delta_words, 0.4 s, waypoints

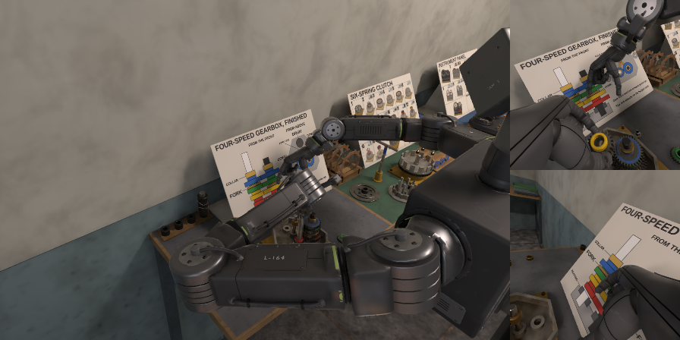R 132 673 905, -8 91 -41, -98 0 19, 48, tips 13 -2 105, 13 81 105, 6 36 62, -9 34 55, -18 33 50. L 149 633 749, 37 90 21, 48 0 -88, 16, tips 13 -19 104, 12 -57 105, 6 -38 53, -8 -36 47, -18 -35 43. Base. Camera 825, 2 57 82, 100 -3 0

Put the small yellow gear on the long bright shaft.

R away 1 open 1t500500500i500500500m500501499r500500500l500500500 L left 5 down 2 near 2 tipaway 0 close 14t500494499i501506499m500500499r500500500l500500501 B500500500
